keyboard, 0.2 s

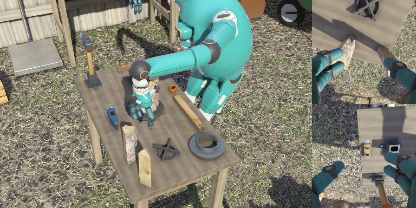R -123 803 1808, 0 100 -1, 40 -1 -91, 63, tips 0 -40 146, 12 39 146, -12 39 146. L -54 907 1008, 2 100 0, 62 -1 -78, 63, tips 0 40 145, 12 -40 147, -12 -39 147. Base. Camera 1879, 0 63 77, 100 1 0

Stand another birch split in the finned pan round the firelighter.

L> a1 f17 s4 q2
